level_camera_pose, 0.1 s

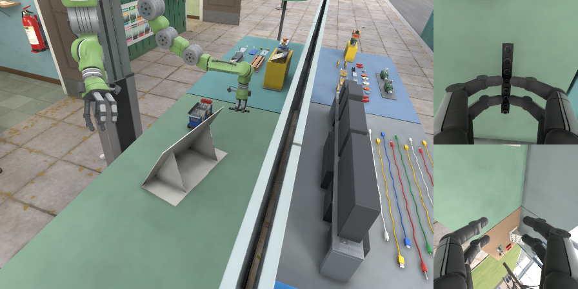R -347 489 726, 29 67 -69, 69 -64 -33, 59, tips 19 -38 147, 18 38 147, -18 37 146, -18 -38 146. L 179 812 1397, 0 100 0, 25 0 97, 10, tips 18 14 130, 18 -12 130, -18 -12 131, -18 14 131. Base. Camera 880, 3 61 79, 100 -5 0
R413622431529567431569436467059t500500500i500500500m500500500r500500500 L545703599500600500525500597010t500500500i500500500m500500500r500500500 B500500500

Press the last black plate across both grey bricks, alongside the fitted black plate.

R413622431529567431569436467060 L539696595500600500507500600000t500491494i500514491m500516490r500483490
